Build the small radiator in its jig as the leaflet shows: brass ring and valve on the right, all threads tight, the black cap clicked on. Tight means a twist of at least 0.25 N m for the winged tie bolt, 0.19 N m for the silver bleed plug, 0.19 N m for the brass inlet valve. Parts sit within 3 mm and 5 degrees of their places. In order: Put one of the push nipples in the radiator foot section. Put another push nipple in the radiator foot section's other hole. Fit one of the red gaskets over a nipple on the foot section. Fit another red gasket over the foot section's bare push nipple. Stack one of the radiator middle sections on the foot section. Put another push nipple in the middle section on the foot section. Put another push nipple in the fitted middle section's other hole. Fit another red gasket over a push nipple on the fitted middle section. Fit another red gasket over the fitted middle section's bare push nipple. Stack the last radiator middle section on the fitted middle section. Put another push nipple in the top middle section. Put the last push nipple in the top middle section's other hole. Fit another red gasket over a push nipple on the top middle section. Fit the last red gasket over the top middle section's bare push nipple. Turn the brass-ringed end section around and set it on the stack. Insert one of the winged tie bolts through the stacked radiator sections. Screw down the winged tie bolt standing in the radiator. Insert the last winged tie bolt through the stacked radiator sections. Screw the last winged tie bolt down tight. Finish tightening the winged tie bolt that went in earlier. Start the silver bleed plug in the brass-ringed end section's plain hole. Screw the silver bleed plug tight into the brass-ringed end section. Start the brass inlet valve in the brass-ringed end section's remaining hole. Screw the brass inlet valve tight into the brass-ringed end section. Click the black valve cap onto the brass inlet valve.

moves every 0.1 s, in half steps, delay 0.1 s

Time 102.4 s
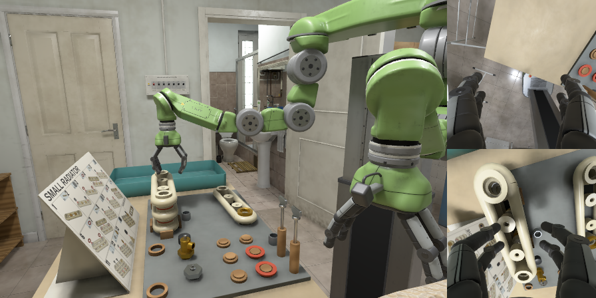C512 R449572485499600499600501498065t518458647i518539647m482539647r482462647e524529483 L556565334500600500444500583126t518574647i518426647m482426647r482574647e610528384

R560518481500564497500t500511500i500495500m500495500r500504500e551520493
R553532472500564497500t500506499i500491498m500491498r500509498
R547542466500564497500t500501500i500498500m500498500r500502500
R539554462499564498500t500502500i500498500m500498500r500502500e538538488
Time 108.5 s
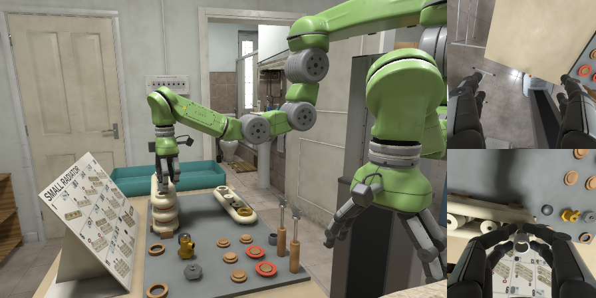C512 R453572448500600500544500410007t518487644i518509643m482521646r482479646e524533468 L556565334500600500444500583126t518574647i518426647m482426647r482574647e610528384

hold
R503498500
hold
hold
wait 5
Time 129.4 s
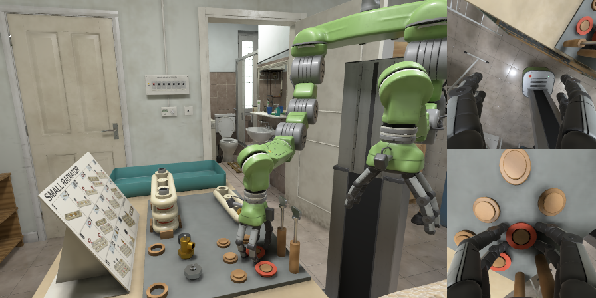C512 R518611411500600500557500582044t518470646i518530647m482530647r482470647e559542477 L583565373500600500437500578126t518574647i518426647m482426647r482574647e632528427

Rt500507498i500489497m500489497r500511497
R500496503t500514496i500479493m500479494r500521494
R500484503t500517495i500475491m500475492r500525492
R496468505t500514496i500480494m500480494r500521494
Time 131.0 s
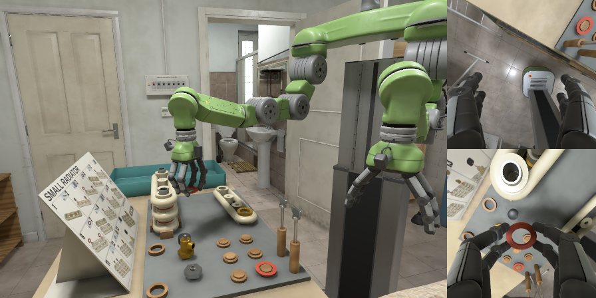C512 R465571438501600500557500582037t519473646i518526646m482527646r482473646e528516481 L583565373500600500437500578126t518574647i518426647m482426647r482574647e632528427

R405498553
R426514541
R462514522t499504499i500493498m500493498r500508498
R489502508i500494498m500494499r500507498
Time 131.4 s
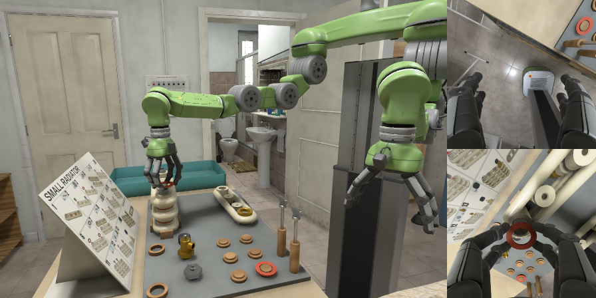C512 R449572446501600500557499582036t519474646i518525646m482527646r482473646e518508483 L583565373500600500437500578126t518574647i518426647m482426647r482574647e632528427

Rt500503499i500495499m500495499r500506499
hold
hold
hold
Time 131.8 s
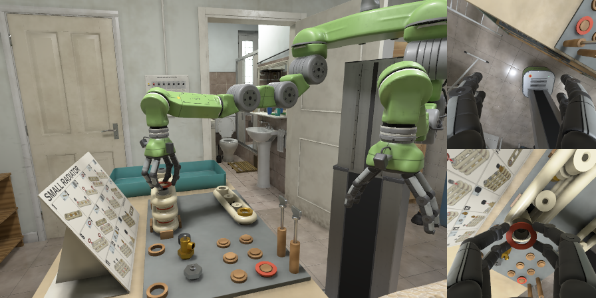C512 R449572446500600500557500582037t519474646i518526646m482527646r482473647e517508483 L583565373500600500437500578126t518574647i518426647m482426647r482574647e633528427

R504500499i501493498m501494498r501507498
R506500498
Rt499504499
Rt499505499m501493499r501508498
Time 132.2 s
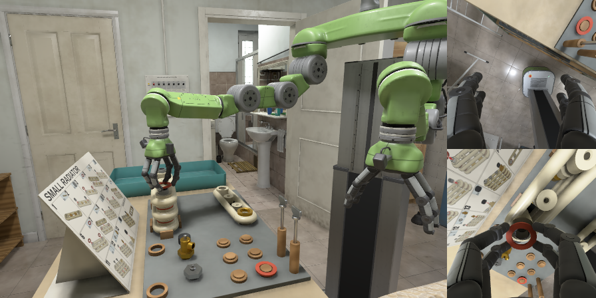C512 R449573446500600500557500582036t519473646i518526646m482527646r482473646e517508483 L583565373500600500437500578126t518574647i518426647m482426647r482574647e632528427

Ri501492498m501492499r501510498
Rt500506499m501491498
Rt500505499i501492498m501491498r501509498
Rm501492498r501508498
Rt500504499i501494499m501493499r501507498
Rt500503499i501495499m501494499r501506498
Ri501495499m501495499r501506499
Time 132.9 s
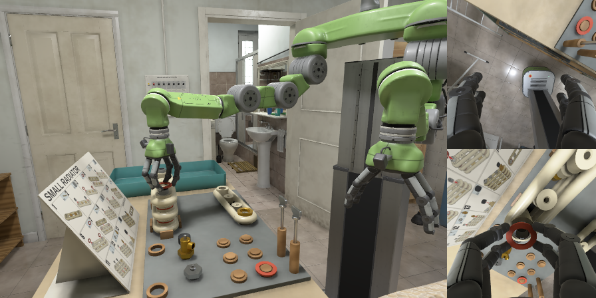C512 R449573446500600500557500582036t518474646i518526646m482527646r482473646e517508483 L583565373500600500437500578126t518574647i518426647m482426647r482574647e632528427

Rt500502499i501495499m501495499r501505499
Rt500503500i501494499m501494499r501506499
Rt500504499i501493498m501493498r501508498
Rt500505499i501492498m501492498r501509498
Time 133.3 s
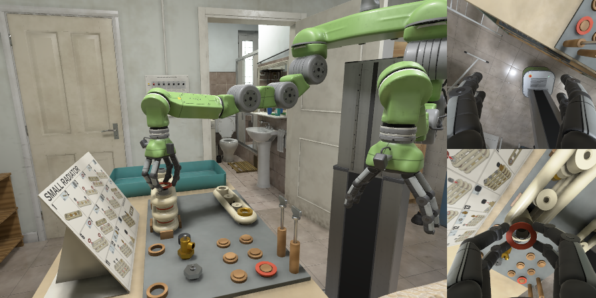C512 R449573446500600500557500582037t519473646i518526646m482527646r482473646e517508483 L583565373500600500437500578126t518574647i518426647m482426647r482574647e632528427

R503496505i501493498m501493498r501508498
Rt499504499i501494499m501494499r501507498
Ri501495499m501495499r501507499
Rt500503499i501495499m501495499r501506499
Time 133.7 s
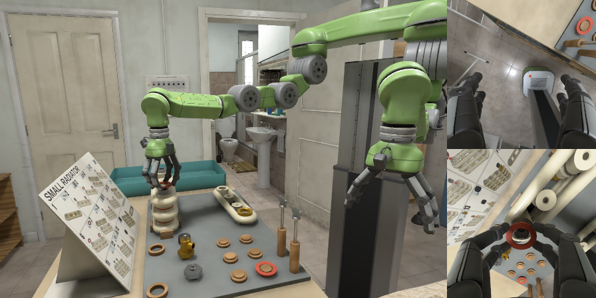C512 R449573446500600500557500582036t519474646i518526646m482527646r482473646e517508483 L583565373500600500437500578126t518574647i518426647m482426647r482574647e632528427

Rt500503499i501495499m501495499r501506499
R504500502i501495499m501495499r501506499
R504512502i501495499m501494499r501506499
R502524503t500504499i501494498m501494498r501507498
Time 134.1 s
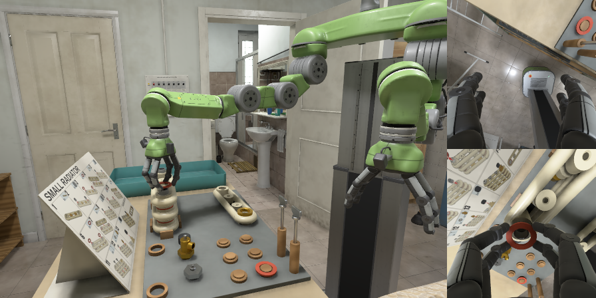C512 R449573446500600500557500582037t519473646i518526646m482527646r482473647e517508483 L583565373500600500437500578126t518574647i518426647m482426647r482574647e632528427

R502528503i501494498m501493498r501508498
R501522502i501494498m501493498r501508498
R503512500t500505499i501493499m501493499r501508498
Ri501492499m501492499r501509498
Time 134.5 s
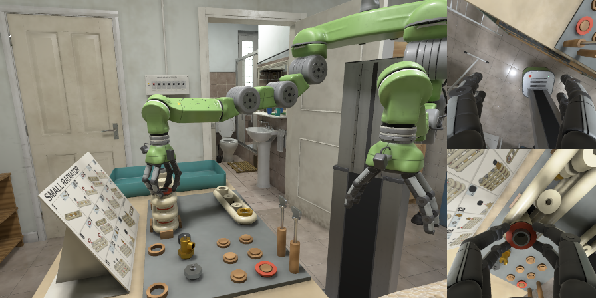C512 R449579446500600500557500582036t519473646i518526646m482527646r482473646e517510483 L583565373500600500437500578126t518574647i518426647m482426647r482574647e632528427

Ri501492498m501492498r501509497
Ri501493498m501492498r501508498
Rt499503500i501495499m501495499r501506499
R504500502t500501500i500498500m500498500r500502500
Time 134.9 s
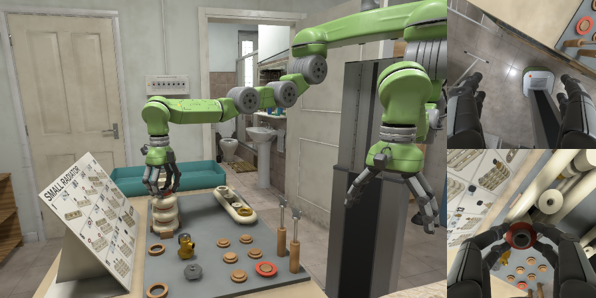C512 R449579446500600500557500582036t519474646i518526646m482526646r482473646e517510483 L583565373500600500437500578126t518574647i518426647m482426647r482574647e632528427

Rt500499500i500501500m500501500r500499500
R504500502i500501500m500501500r500499500
Rt500498500i500502500m500502500r500498500
Rt500498500i500502500m500502500r500498500
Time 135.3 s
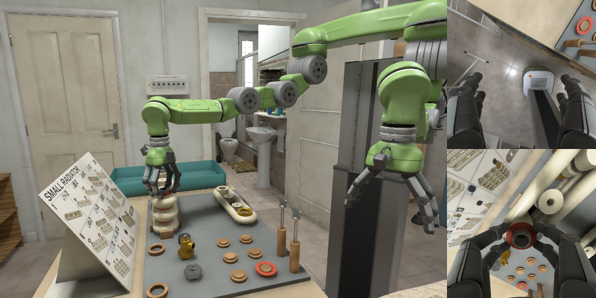C512 R449579446500600500557500582040t519472646i518528647m482529647r482471647e517510483 L583565373500600500437500578126t518574647i518426647m482426647r482574647e632528427

Rt500494500i500507500m500506500r500494500
Rt500494500i500507500m500506500
hold
Rr500498500
hold
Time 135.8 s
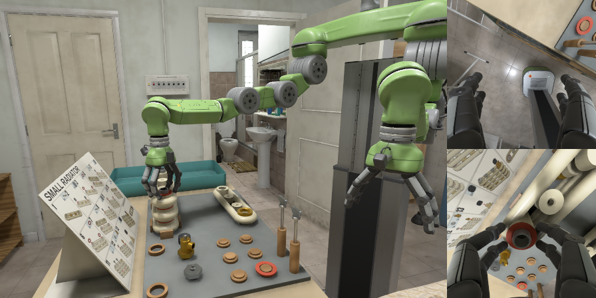C512 R449579446500600500557500582053t519466646i518534647m482534647r482466647e517510483 L583565373500600500437500578126t518574647i518426647m482426647r482574647e632528427

R506494501t500498500i500502500m500502500r500498500
R509474499
R520454490i500501500m500501500
R551452468
R584468445502498499500
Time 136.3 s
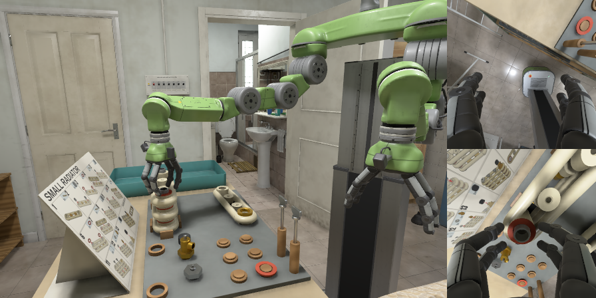C512 R450575445500600500557500582056t519464646i518536647m482536647r482464647e518510483 L583565373500600500437500578126t518574647i518426647m482426647r482574647e632528427

R606484429
R613494421
R613504421499498498500
R612510423499496498500e558518471 Le498502497
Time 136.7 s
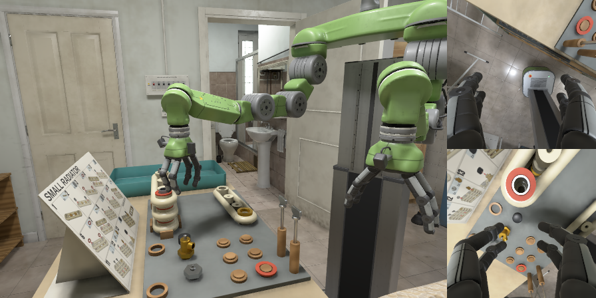C512 R469570432499600500556500583056t519464646i518536647m482536647r482464647e531517479 L583565373500600500437500577126t518574647i518426647m482426647r482574647e632528427

R612514423
R610516424
R610520424500498497500
R610520424
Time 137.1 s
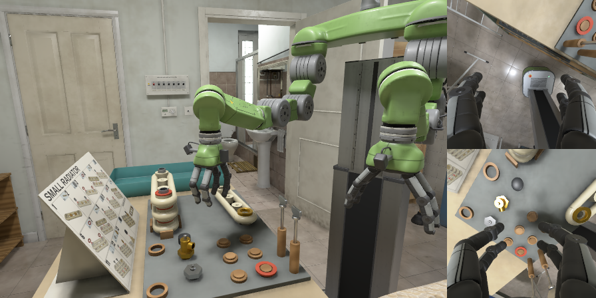C512 R492573415499600500555501583056t519464646i518536647m482536647r482464647e543521473 L583565373500600500437500577126t518574647i518426647m482426647r482574647e632528427

R609522425500496500500
R604526428
R589526439
R569522453
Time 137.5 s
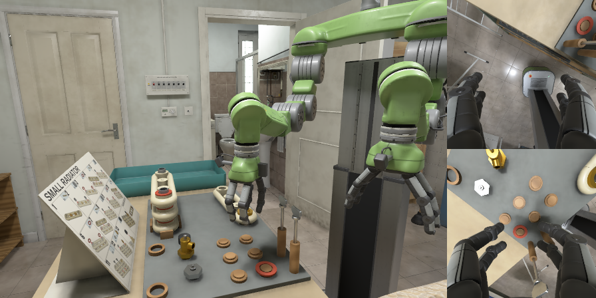C512 R514578399499600501553500585056t519464646i518536647m482536647r482464647e553524466 L583565373500600500437500578126t518574647i518426647m482426647r482574647e632528427

R541514475
hold
hold
hold
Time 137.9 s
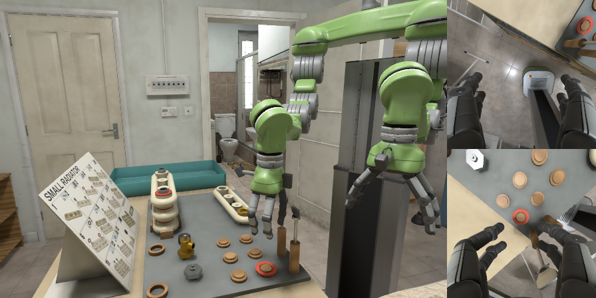C512 R524581392500600500553500585056t519464646i518536647m482536647r482464647e558525462 L583565373500600500437500578126t518574647i518426647m482426647r482574647e632528427

hold
hold
R498498504
hold
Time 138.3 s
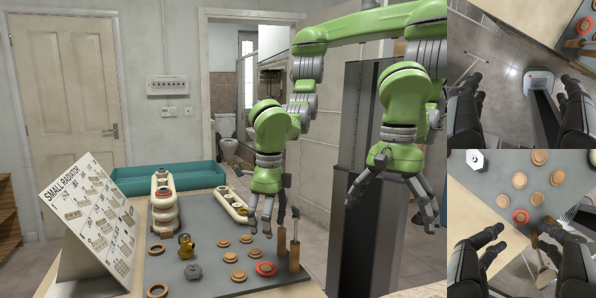C512 R524581393500600500553500585056t519464646i518536647m482536647r482464647e557525462 L583565373500600500437500578126t518574647i518426647m482426647r482574647e632528427

hold
hold
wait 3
R500526503499496498500
R500556503499494498500
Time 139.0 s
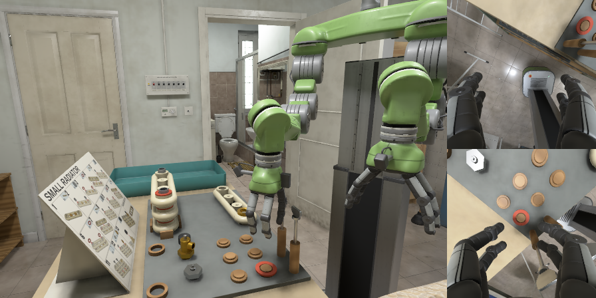C512 R523582393500600500553500585056t519464646i518536647m482536647r482464647e557526462 L583565373500600500437500578126t518574647i518426647m482426647r482574647e632528427

R500574503500494500500
R498576501498494501500
R501578502
R502576503
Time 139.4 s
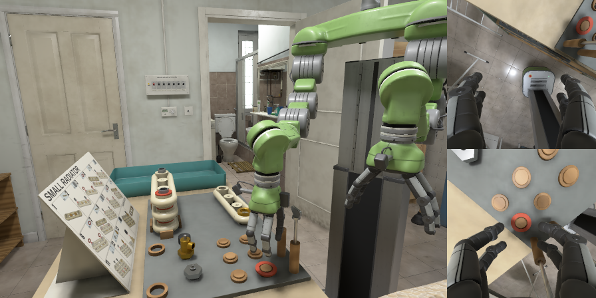C512 R523595393500600501549499587056t519464646i518536647m482536647r482464647e557529462 L583565373500600500437500578126t518574647i518426647m482426647r482574647e632528427

R502564503
R500548503t500503500i500497500m500497500r500503500
R500526503t500505500i500495500m500495500r500505500
R500510503i500495500m500495500
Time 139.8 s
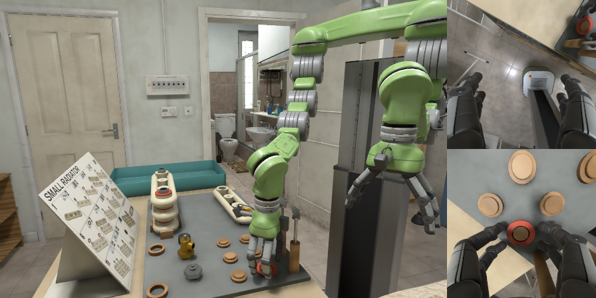C512 R523610393500600500549500587054t519465646i518535647m482535647r482465647e556531461 L583565373500600500437500578126t518574647i518426647m482426647r482574647e632528427

Rt500505500i500495500m500495500r500505500
R501500504500498500500t500505500i500495500m500495500r500505500
Rt500502500i500499500m500499500r500501500
Rt500506499i500490498m500490498r500509498
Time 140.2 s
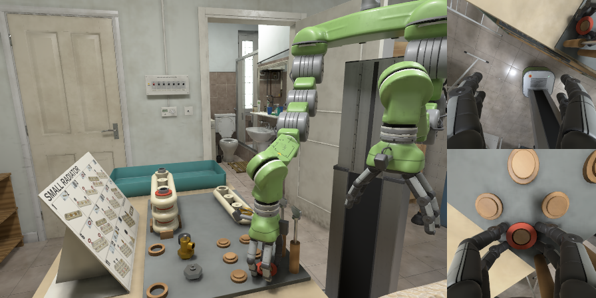C512 R523611393500600500548500587043t519471646i518529647m482529647r482471647e556531461 L583565373500600500437500578126t518574647i518426647m482426647r482574647e632528427

R501494502t500512497i500481495m500481495r500519495
R500482503t500514495i500478493m500478493r500522493
R494468502t500511497i500484495m500484495r500518495
R471452508t499508498i500488497m500488497r500513497
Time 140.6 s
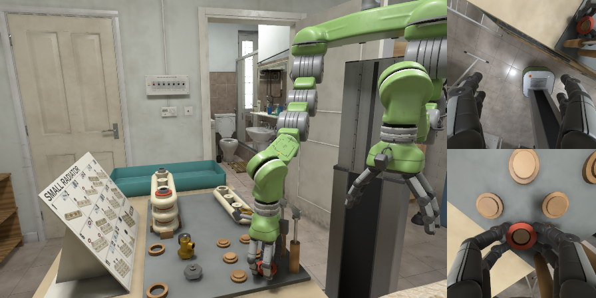C512 R523609392500600500548500588035t519474646i518525646m482525646r482474646e556531461 L583565373500600500437500578126t518574647i518426647m482426647r482574647e632528427

R447438516t499506499i500490498m500491498r500510498
R426430538t499505499i500493498m500493498r500509498
R417430559t500504499i500494498m500494498r500507498
R413434577t500503499i500495499m500495499r500506499
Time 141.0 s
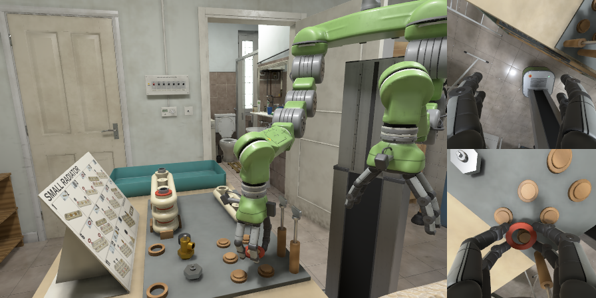C512 R513598395500600500548500588036t519474646i518525646m482526646r482473646e552528463 L583565373500600500437500578126t518574647i518426647m482426647r482574647e632528427

R413440584i500496499m500495499r500505499
R415446590i500495499r500506499
R419450593t500504499i500494498m500494498r500507498
R419452597i500493498m500493498r500508498
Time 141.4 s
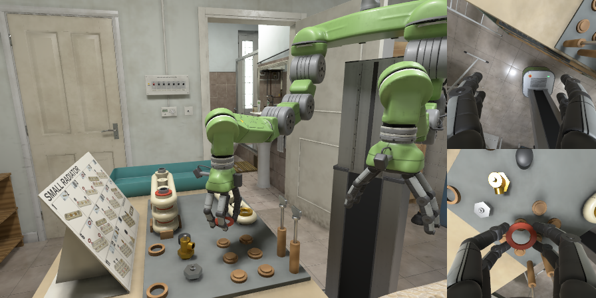C512 R495585412500600499548501588037t519473646i518526646m482526646r482473646e545527472 L583565373500600500437500578126t518574647i518426647m482426647r482574647e632528427

R421456599t500505499
R422460600i500492499m500492499r500509498
R423464602i500492498m500492498
R424464606
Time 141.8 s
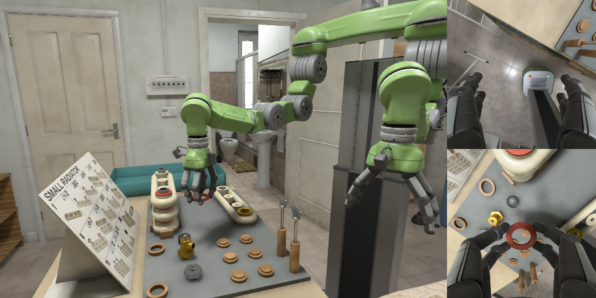C512 R478576431500600499548500588036t519474646i518526646m482526646r482473646e537524481 L583565373500600500437500577126t518574647i518426647m482426647r482574647e632528427

R425468608i500493498m500493498r500508498
R426472607t499504499i500494499m500494499r500507498
R429476607
R431478610i500495499m500495499
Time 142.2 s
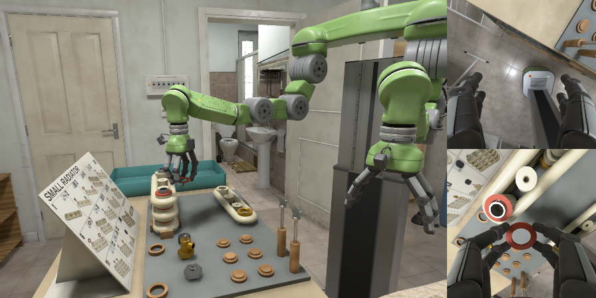C512 R462570453501600500548500588036t519474646i518526646m482526646r482473646e529519490 L583565373500600500437500578126t518574647i518426647m482426647r482574647e632528427

R433482612t500503499
R435490615r500506499
R439496615
R443506617t500504499i500493498m500493498r500507498e460474551 Le498502497
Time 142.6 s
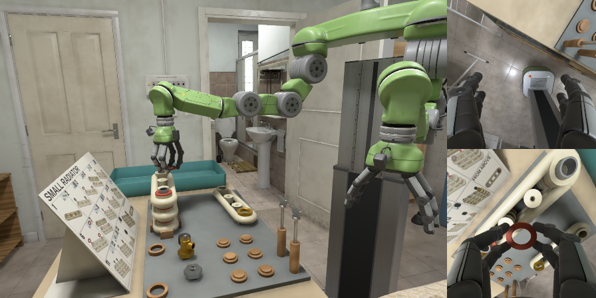C512 R445567479501600500548500588037t519473646i518526646m482526646r482473646e518512502 L583565373500600500437500578126t518574647i518426647m482426647r482574647e632528427

R451516614t500505499i500492498m500492498r500508498
R465526599r500509498
R479528577
R491518543
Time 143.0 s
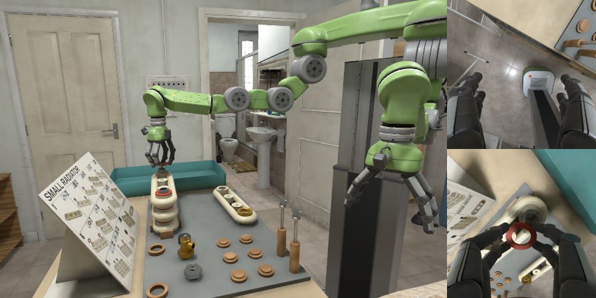C512 R436570499501600500548500588036t519474646i518526646m482526646r482473646e512509510 L583565374500600500437500577126t518574647i518426647m482426647r482574647e632529427

Rr500508498
R503496500
hold
Rt500504499i500494498m500493498r500507498
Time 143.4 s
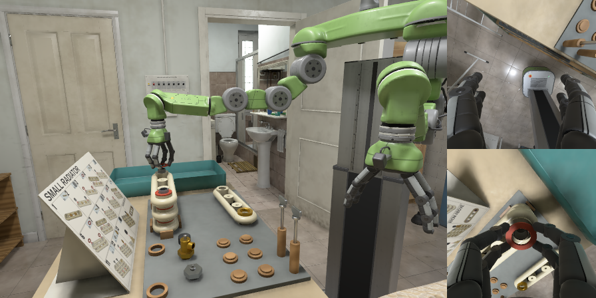C512 R434573505501600500548500588036t519474646i518526646m482526646r482473646e511510513 L583565374500600500437500578126t518574647i518426647m482426647r482574647e632529427

hold
hold
Ri500493498r500508498
Rt500505499i500492498m500492498r500510498
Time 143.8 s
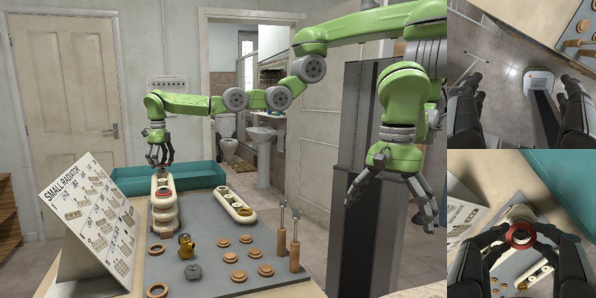C512 R434573505500600500548500588037t519474646i518526646m482526646r482473646e511510513 L583565373500600500437500578126t518574647i518426647m482426647r482574647e632529427

Ri500491498m500491498
Rt499506499
hold
R504498499t499505499i500492499m500492499r500509498
R506498498t500504499i500493499m500493499r500508498
R507496495i500494499m500494499r500507499
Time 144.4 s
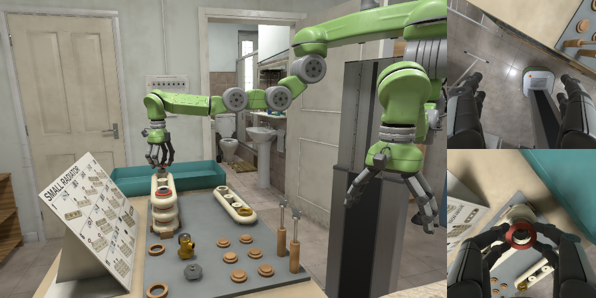C512 R434573505500600500548500588036t518474646i518526646m482526647r482473646e512510513 L583565373500600500437500578126t518574647i518426647m482426647r482574647e632529427

Rt500503499i500495499m500495499r500505499
R506498498t500502499i500496499m500496499
Ri500497499m500497499r500504499
hold
